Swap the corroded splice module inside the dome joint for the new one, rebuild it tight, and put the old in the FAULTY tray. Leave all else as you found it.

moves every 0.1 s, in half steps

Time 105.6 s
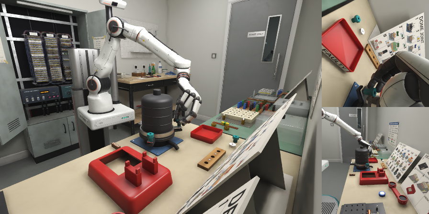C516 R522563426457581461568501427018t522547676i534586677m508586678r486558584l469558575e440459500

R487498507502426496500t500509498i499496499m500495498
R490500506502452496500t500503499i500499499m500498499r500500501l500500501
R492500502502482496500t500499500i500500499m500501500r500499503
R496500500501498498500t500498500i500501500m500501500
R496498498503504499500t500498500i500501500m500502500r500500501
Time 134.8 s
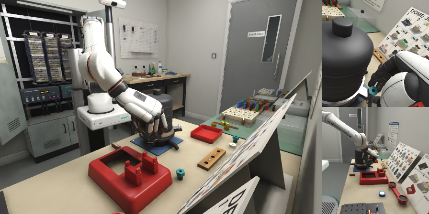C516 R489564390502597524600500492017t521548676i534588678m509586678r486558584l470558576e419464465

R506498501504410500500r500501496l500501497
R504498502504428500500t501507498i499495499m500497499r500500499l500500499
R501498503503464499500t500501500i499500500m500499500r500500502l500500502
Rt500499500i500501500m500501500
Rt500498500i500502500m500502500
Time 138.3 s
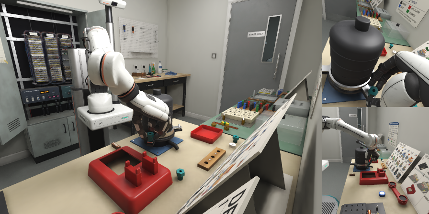C516 R489564390491597524594500533026t521544676i534591679m509592677r487558584l470558576e426478451

R501498503t500498500r500498504l501497504
Rt501497501i499501500r500497505l501497504
Rr500500503l501498504
Rm500500501r499500503
Rr499500503l500500502
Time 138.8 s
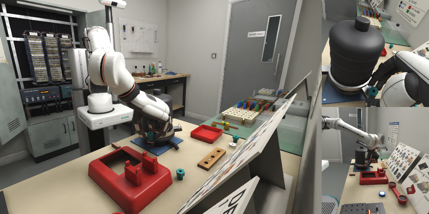C516 R490564391491597524594500534030t521541677i533593679m509592678r486556590l470554581e426478451

R497498501500516500500r500500503l500500502
R495498502500550500500
R494496503498576499500r500501502l500501502
R491496504498588499500
R493498505498590499500
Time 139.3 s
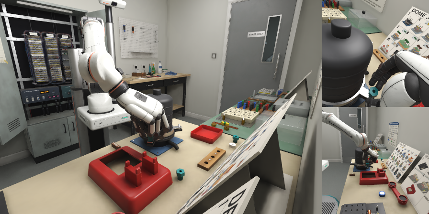C516 R489564391505596527597501477030t522541677i533593679m509592678r486557593l470555584e419466463

R493498505497586501500t500505500i500494500m500495500
R492496507496576500500i500493500m500494500
R494498506496570500500t500505500i500493500m500494500
R494498506497566501500t500505500i500498499m500499499
R495498504496540503500t500501500i500497499m500498499
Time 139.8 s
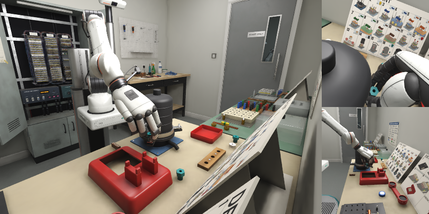C516 R489564391521596517563501422020t521547677i534587679m509589679r486557593l470555584e413454484

Rt501505498i499495498m500495498r500500499l500500499
Rt501510497i499491498m500492497r500500496l501501497
R497498501500496500500t502515495i498490497m499491496l501501496
R497498501500474500500m499492497r500500496l501501496
R498496499500448500500r500500496l501501496
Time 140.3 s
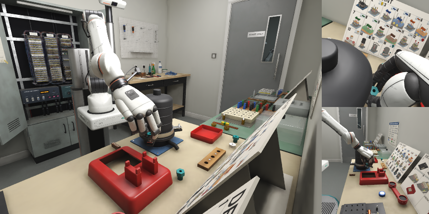C516 R489564391518597518571500429017t522548676i534586678m508587678r486557589l470556580e413454484

R501496498501434498500t501513496r500501496
R502496496501426498500r500501496l500501497
R504496497501416498500r500501496l500501497
R504496497503410499500
R503496499504410497500m500494498r499501496l500501497
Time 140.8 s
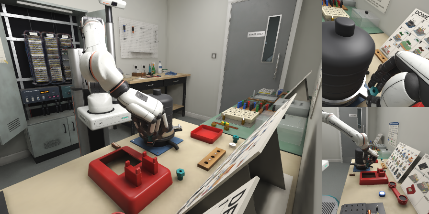C516 R490564391500597525600501497017t522547676i534586678m508586678r486558583l470558575e419465464

R504496500504412497500t501513497i499492498
R503496499504438500500t500506499i499496499m500497499r500500499l500500499
R502496501504474502500t500499500i500501500m500500499r501499502l500499502
Rm500501500
R497498501503502499500t500498500i500502500m500502500
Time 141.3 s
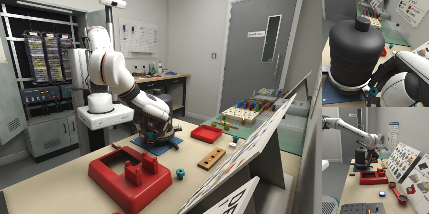C516 R490564391491597524594500533021t522545677i534587679m508587678r487557583l469558575e426478452

R496498500500528500500t500498500i500502500m500502500
R495498502500564500500t500496500i500504500m500504500
R493496505500584500500t500497500
R490498506498592499500i500503500m500503500r500499503l501500502
R493498505496592500500t500503500i500496500m500498500r499500511l501498509
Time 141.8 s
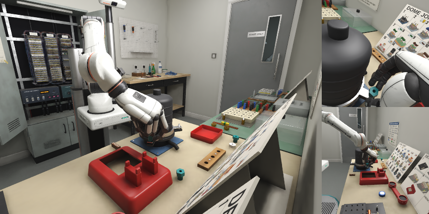C516 R489564391508596526595501469029t522542677i534592679m508591678r487557585l469557577e418464465

R493496505496586500500t500506500i500493500m500495500l501498509
R494496506497572501500
R494498506497568501500t499505500i500493499m500495500
R494498506497552501500t500502499i499497499m500498499
R497498505496526503500t501507498i499495499m500495498r500500497l500500498
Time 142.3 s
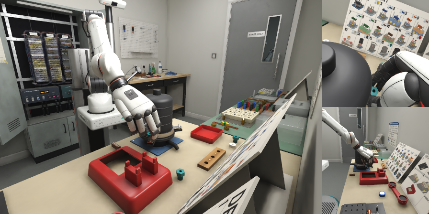C516 R489564391521596517561501421019t521547677i534585679m509589679r486557594l470556585e413454485

Rt502512496i498493497m500492496r500500496l501500496
Rt502513496i498492497m500491496r500500496
R497498501500486500500t502514496i498492497m500491496r500500496l501501496
R498496499500460500500r500500496l501501496
R499496497501440498500r500501496
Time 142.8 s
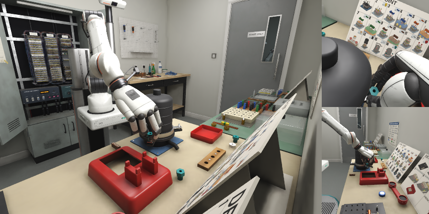C516 R490564391516597519575501434016t522548676i534585678m509587678r486557587l470557578e414455483

R499496497501430498500r500501496l500501497
R502496496501420498500r500501496l500501497
R504496497501412498500
R504496497504410497500r499501496l500501497
R504496500504410497500
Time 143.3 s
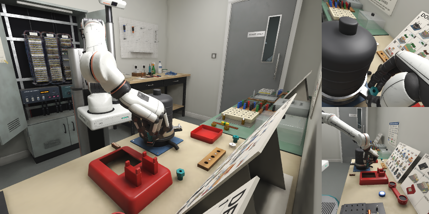C516 R490564391498597525600501506016t522548676i534585678m509587678r486558582l470558574e421468461

R504496500503422499500t500509498i499494499m500494498r500501499
R502496501503456499500t500502500i500499500m500499500r501500502l500499501
Rt500499500i500501500m500501500
Rt500499500i500502500m500502500l501499502
R497498501502512501500t500498499i500502499m500502499
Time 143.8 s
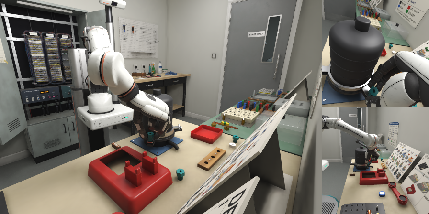C516 R490564391492597524594500533020t522546677i534587679m509589678r487558583l469557575e426478452

R496498503500544500500t500498500i500502500m500502500
R494498503500574500500t500496500i500506500m500504500r499499503l500500502
R491496504498588499500t499496500i500505500m500502500r500497504l500499505
R491496504497592501500r500497505l500499505
R493496505497590501500t499505500i500494500m500495500r500500508l501499507
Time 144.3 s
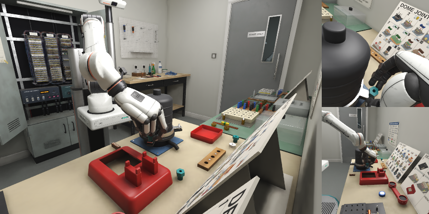C516 R489564391509596526592501462029t521541676i534592678m509592678r487555588l469556580e417462468

R494498506496578500500t500505500i500494500
R494500506496570500500i500494500m500495500
R494498506497564501500t500504500i500494499m500500499
R495496504497542501500i499499499
Rt500499500i499498499m500499499
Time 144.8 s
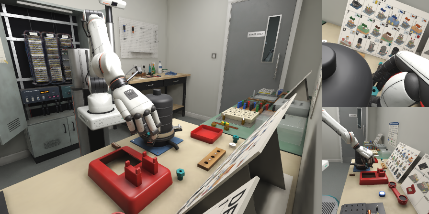C516 R489564392521596517560500420020t521547677i534587678m509589678r486557593l470556584e413453486

Rt501503499i498495499m500496500r499500499l500500499
R497498501499494502500t501509497i499492498m500493498r500500496l500500496
R500498500499472502500t502514496i498490498m500492498
R501500498500448500500i498491497r500500496l501501496
R501498498501436498500t501513496i498491497r500500496l501501496
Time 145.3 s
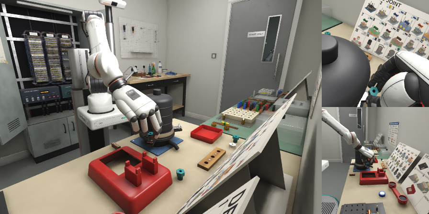C516 R489564391515597520579500438016t522548676i534585678m509586678r486557589l470556580e414455481

R501498498501426498500r500500496
R504498497501416498500r500501496l500501497
R504498497503410499500t500513496r500501496l500501497
R504498500503408499500
R504498500504412497500t500512497i499493498r499501497l500501498
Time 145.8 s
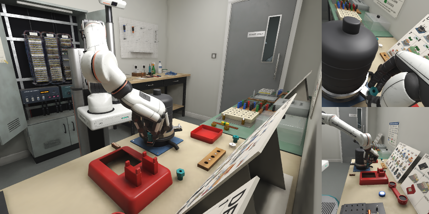C516 R490564391496597524599501514016t522548676i534585678m509586678r486558583l470558575e422469459

R502498501504436497500t500505499i499497499m500498499r499500500l500500499
R500498500504474500500t500499500i500501500m500501500r500500502l500500501
R499498502
R499498502502502501500t500498500i500501500m500502500
R496498503500528500500t500498500i500502500m500502500
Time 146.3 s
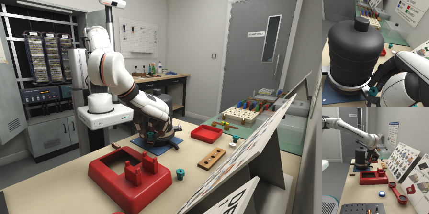C516 R490564391492597525595500530021t522545676i534587679m509588678r486558584l469558576e426478452

R494498503500562500500t500496500i500504500m500504500
R491496504500582500500t500496500i500504500m500504500
R491496504497590501500t500498500i500504500r500500502l500499502
R493498505497594501500t499502500i500496499m500499500r499500509l501497509
R493498505496584500500t499505500i500493499m500495500
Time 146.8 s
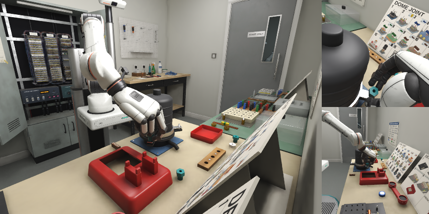C516 R489564391511596525589501454026t522543676i534590678m509591678r486557590l470556581e417461470

R494498506496574500500
R494496506497568501500t500504500i499500500m500495500r500500502
R495496504497552501500t500499500i499500500m500499500
R497498505495526502500t501504499i499497500m500497499r500500499l500500499
R498498504496506503500t501510497i499493498m500494497r500500496l501500496
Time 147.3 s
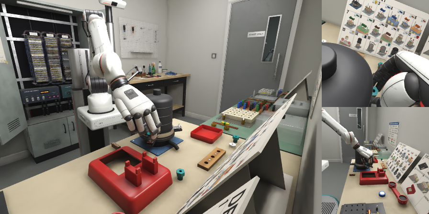C516 R489564391521597516560500420020t521546676i534587678m509588679r486557593l470555584e413453486

Rt501512497
R497500501500486500500t501508497i499495498r500500496l501501496
R498498499500460500500t501510498r500500496l501501496
R501498498501440498500t501510497i499494498m499494497r500501496
R502498496501430498500t500511497i499493498m499493497r500501496l500501497
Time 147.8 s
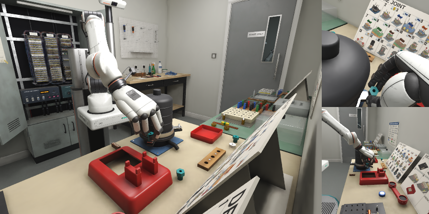C516 R489564391514597521583500444018t522548676i533586678m509588678r486557586l470556578e414456479

R504496497501422498500t500512496i499493498r500501496l500501497
R504496497503412499500i499493498r500501496l500501497
R505496498503410499500t501513496r500501496l500501497
R505496498504410497500
R504496500504420497500t501508498i499495499m500496499
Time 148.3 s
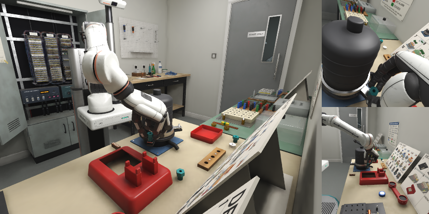C516 R490564391494597524598500522018t522548676i534586678m509587678r486559581l469558574e423472457

R502498501503456499500t500502500i500499500m500499500r500500501l500500501
R501498503502486501500t500499500i500501500m500501500
R499496502t499499500i500501500m500502500
Rt500498500i500502500m500502500r500500501
Rt500498500i500503500m500503500
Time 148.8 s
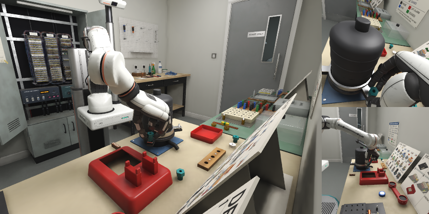C516 R490564391491597524594500533023t521545676i534588678m509590678r486558583l469558575e426478452

hold
Rt500498500i500502500r500499503l501498503
R499500502500510500500t500498500i500502500l501498505
R496500503500542500500t500498500l500499505
R494498503500574500500t500498500r500499503l500500504
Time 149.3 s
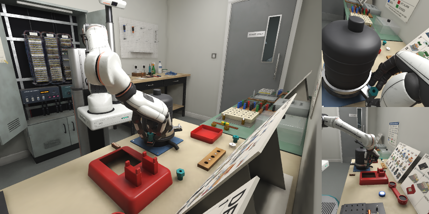C516 R490564391496596526599501513028t521542676i534592678m509592678r486557586l469556580e424474454

R491494504498586499500l500500504
R491496504498590499500r500500503
R493498505496588500500t500503500i500497500m500497500r499501506l501499503
R493498505496578500500t500504500i500495500m500495500
R494496506497572501500t500504500i500495500m500495500
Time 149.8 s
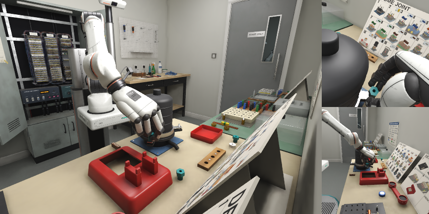C516 R489564391516596522579501439023t521544676i534588678m509589678r486557593l470555584e415457476

R494498506497566501500t500504500i500495500m500499500r500500501
R497498505496544503500t500503500i500495500
R498498504496518503500t500503501i499500500
Rt500501500i499500499
R497498501498498499500t501504499i499496499m500497499r500500499
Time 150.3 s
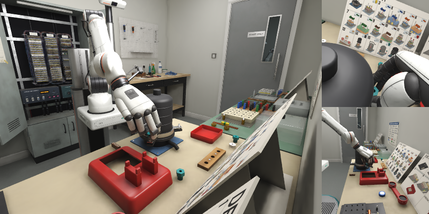C516 R489564391520597516560500420020t521547677i534587678m509589678r486557594l470555584e413453486

R498498499500478500500t501509497i499492498m500494498r500500496l501501497
R499498497500454500500t501514495i499490497m500492497l501501496
R501498498500438500500t501513496r500500496
R501496498501430498500t501514496i499491498r500500496l501501496
R504496497501420498500i498491498r500500496
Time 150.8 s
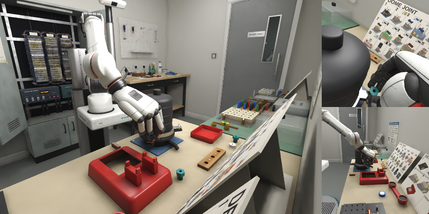C516 R489564391510597523591500459016t522548676i534585678m509587678r486557588l470557579e416458475

R504496497504412497500r500501496l500501497
R504496497504410497500r500501496l500501497
R505498498503410499500
R504498500503428499500t500508498i499495499m500497499r500500499
R502498501504462500500t500501500i500499500m500499500r500500502l500499502
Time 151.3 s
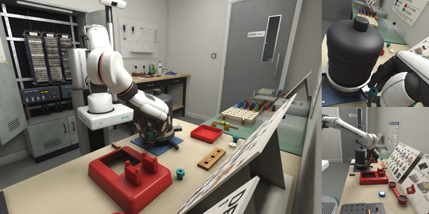C516 R490564391493597524596500529016t522548676i534585679m509586678r486558583l470558575e425476453

Rt499499500i500501500m500501500
R499498502502500501500t499498500i500501500m500502500
R497498501500520500500t500498500i500502500m500503500
R495498502500552500500t500498500i500503500m500503500
R492496502500578500500t500495500i499507499m500504500r500500503l501500502
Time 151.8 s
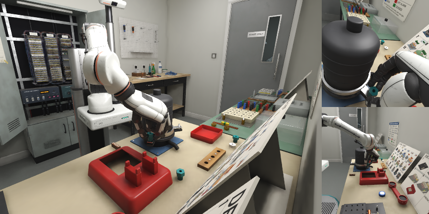C516 R490564391497596527600501509023t522545677i534589679m509590678r486558586l469557578e424473455

R491496504498592499500m500502500r500498504
R493496505497594501500t500497500i500503499r500498504l500500502
R492496507497588501500t500506500i500495500m500495500r499500506l500499505
R494498506496576500500t500506500i500495500
R494498506496568500500i500495500m500495500l501499504
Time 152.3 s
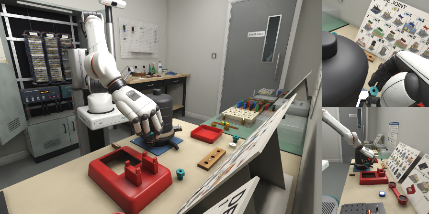C516 R489564391517596521576501435021t522546677i534589678m509588678r486557594l469556584e415457478

R496498507497560501500t500505500i500495500m501500500
R497496505497534501500t500499500i500498500
Rt500505498i499498499m500496498r500500499l500500499
Rt501510497i499496498m499491497r500500496l501500496
R499498502499494502500m499492497
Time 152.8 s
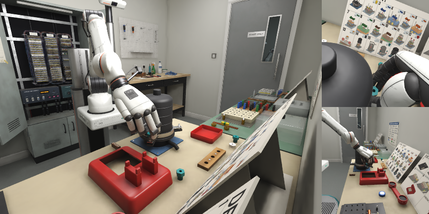C516 R489564391521596516561500421018t521547676i533587678m509588678r486557592l470556582e413453486

R500498500499470502500r500500496l501501496
R501498498500446500500r500500496l501501496
R502498496501436498500t501510497i499495499r500500496
R502496496501426498500t500512496i499494498m500493497r500501496l500501497
R504496497501416498500t500514496m500493497r500501496l500501497
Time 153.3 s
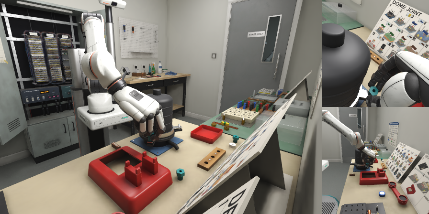C516 R489564391508597523594501466018t522548676i533587678m509587678r486557586l470557577e416459473

R505498498504412497500r500501496l500501497
R504496500504412497500r500501496l500501497
R504496500503414499500t500512497i499495499m500494498
R504496502503440499500t500505499i500498500m500497499r500500501l501500500
R502496501504476500500t500499500i500500499m500500499l500499502
